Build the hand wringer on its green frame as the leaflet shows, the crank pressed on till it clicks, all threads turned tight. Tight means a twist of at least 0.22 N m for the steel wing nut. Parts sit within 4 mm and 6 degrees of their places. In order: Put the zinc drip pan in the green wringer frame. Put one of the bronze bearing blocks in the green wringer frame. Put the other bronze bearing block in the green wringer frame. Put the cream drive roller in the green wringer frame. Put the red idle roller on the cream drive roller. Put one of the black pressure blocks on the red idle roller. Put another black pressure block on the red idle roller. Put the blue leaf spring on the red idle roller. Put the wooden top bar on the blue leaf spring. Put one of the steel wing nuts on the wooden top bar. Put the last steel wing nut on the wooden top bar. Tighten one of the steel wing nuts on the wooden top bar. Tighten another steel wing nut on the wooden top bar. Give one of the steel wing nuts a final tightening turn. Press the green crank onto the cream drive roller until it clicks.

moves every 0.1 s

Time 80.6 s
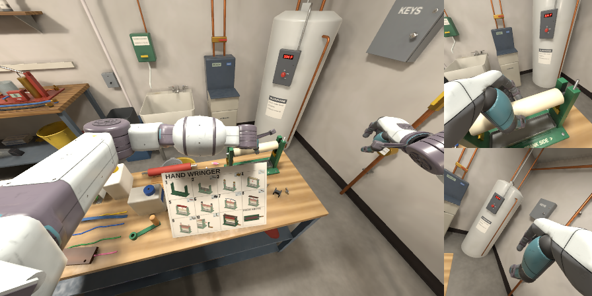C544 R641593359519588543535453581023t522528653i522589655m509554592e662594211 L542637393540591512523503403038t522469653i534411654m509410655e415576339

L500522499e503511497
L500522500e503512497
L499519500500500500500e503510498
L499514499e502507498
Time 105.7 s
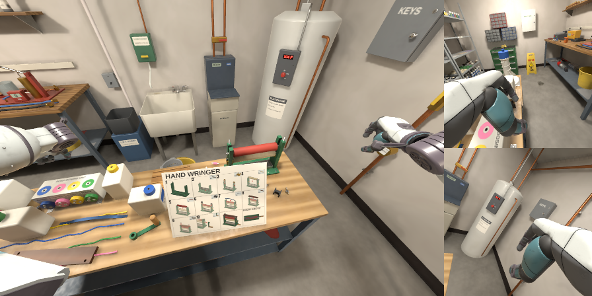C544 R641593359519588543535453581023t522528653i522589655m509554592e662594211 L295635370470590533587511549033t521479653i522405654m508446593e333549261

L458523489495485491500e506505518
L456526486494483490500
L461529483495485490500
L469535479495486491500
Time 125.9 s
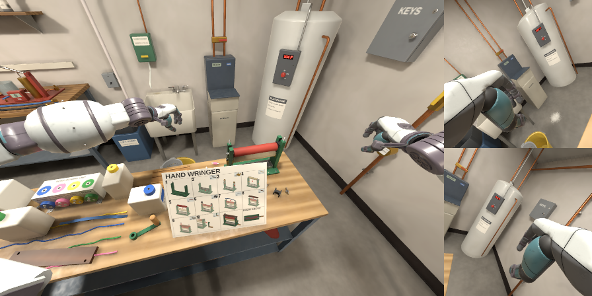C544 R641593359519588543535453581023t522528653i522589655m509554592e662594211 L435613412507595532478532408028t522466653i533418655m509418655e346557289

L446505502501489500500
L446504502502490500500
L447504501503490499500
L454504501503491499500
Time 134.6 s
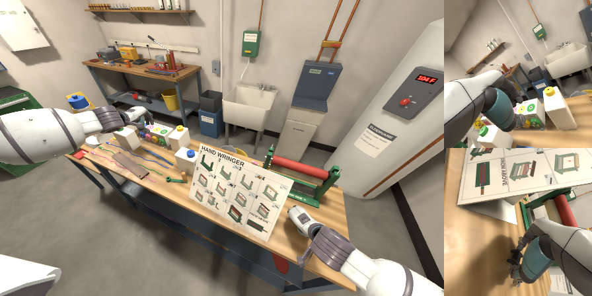C543 R590675313544588516466500594025t521526653i522589654m509554593e652609196 L401616413500593538500538407028t522466653i533418655m509418655e338553275

R500500500t501507499i501492499m500500499
Rt500500501i500499500m499500500
Rt500501501i500498501
Rt499502501i500498501m500500501
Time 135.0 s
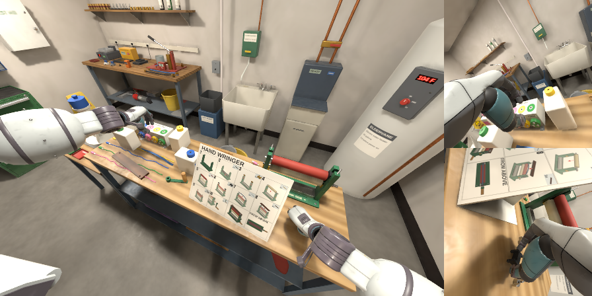C544 R590675313544588516466500594022t522528653i523587655m508554593e652609196 L401616413500593537500537407028t522466653i533418655m509418655e338553274

hold
Rt500506500i501494500
Rt500506500i500494500
Rt501506499i501494499
Rt501517495i502484495m500500497
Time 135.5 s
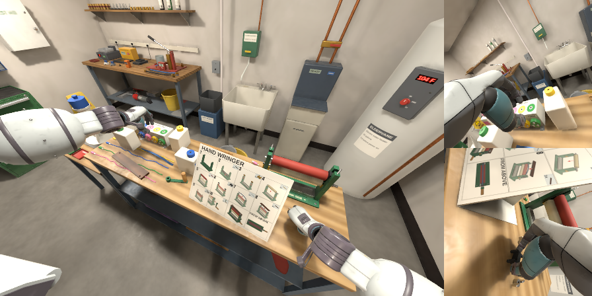C544 R590675313544588516466500594016t521532654i523583656m509554593e652609196 L401616413500593538500538407028t522466653i533418655m509418655e338553275

Rt502527491i504474490m500499496
Rt503529490i505472489
R500499500t503530491i505471490m500500496
R500493500m500500496
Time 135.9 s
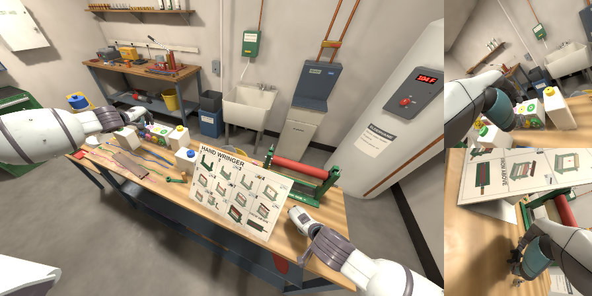C544 R590675313544588516466500594013t521534653i524581654m509553589e652609196 L401616413500593537500537407028t522466653i533418655m509418655e338553275

R500488500m500500496
R500486500m500500496
R500487500
R500492500t504529491m500500496
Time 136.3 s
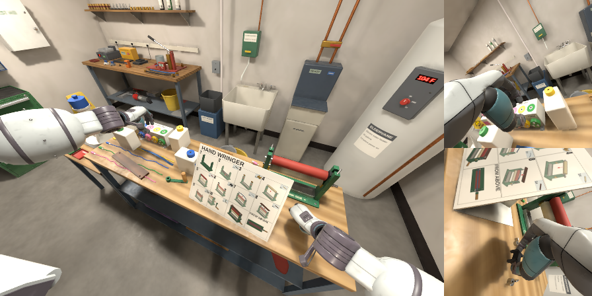C544 R590670313544588516466500594013t521534653i523582655m509554583e653607197 L401616413500593538500538407028t522466653i533418655m509418655e338553275

R500497500
Rm500501497
hold
R501498502
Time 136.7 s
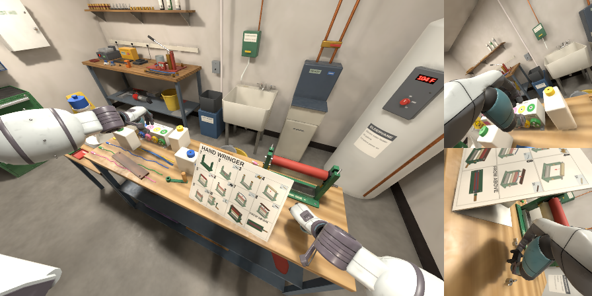C544 R590669313544588516466500594014t521534653i523582655m509555580e653607197 L401616413500593537500537407028t522466653i533418655m509418655e338553274

R502489510500497500500m500501499
R503479520500493501500
R503470530500490502500
R503464535499489503500
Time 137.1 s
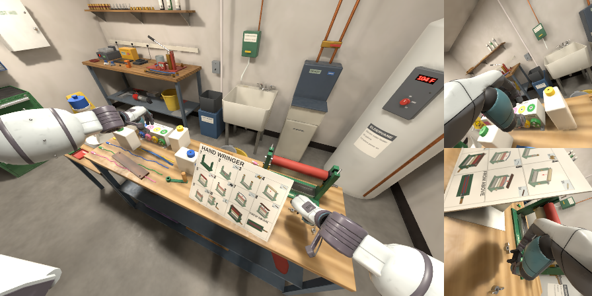C543 R591661321542589520458499591014t521534653i523582655m509556579e657603203 L401616413499593538500538407028t522466653i533418655m509418655e338553275

R502461536499488503500
R500460536500488503500
R495460535501487502500
R489460533501487502500
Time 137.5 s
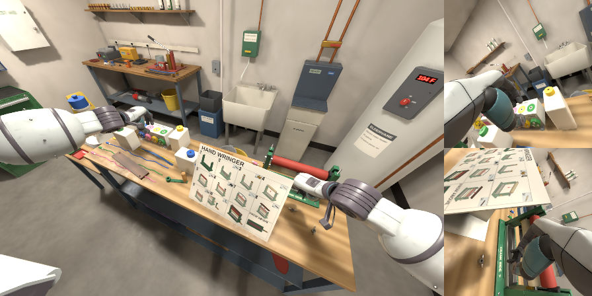C544 R590644337535590526442498582014t521534653i523582655m509556579e661596216 L401616413499593537500537407028t522466653i533418655m509418655e338553275

R482461531501487501500
R477462529501487500500
R473465528501487500500
R470467529501487500500
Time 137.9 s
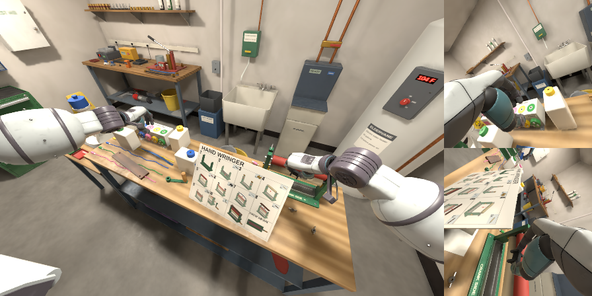C544 R580627350528590534428497569014t521534653i523582655m509556579e658598232 L401616413499593537500537407028t522466653i533418655m509418655e338553275

R469472531501487499500
R468476533502487499500
R469484537502488499500
R471492539502488499500
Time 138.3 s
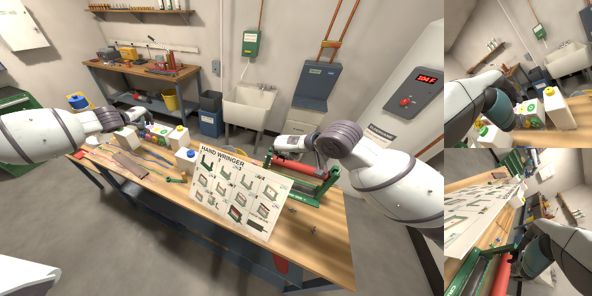C544 R566617365523589540416498554014t521534653i523582655m509556579e650602253 L401616413499593537500537407028t522466653i533418655m509418655e338553275

R478500535501490499500
R486504527501494499500
R494502514501497500500
R498501503
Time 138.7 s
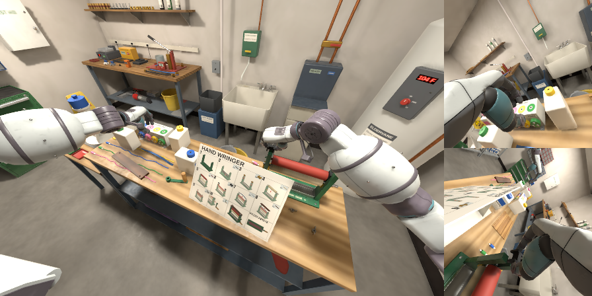C544 R559617377520588543410498544014t521534653i523582655m509556579e643604264 L401616412499593537500537407028t522466653i533418655m509418655e338553274

R501499499t505529491
hold
R500500500
hold
